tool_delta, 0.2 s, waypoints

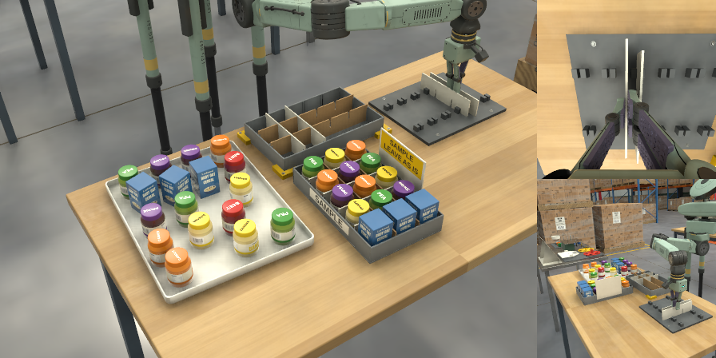R 484 946 1546, 1 100 0, -85 0 -52, 2. Base. Camera 1009, -3 63 78, 100 4 0

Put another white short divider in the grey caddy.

R500500485500500500498 B500500500
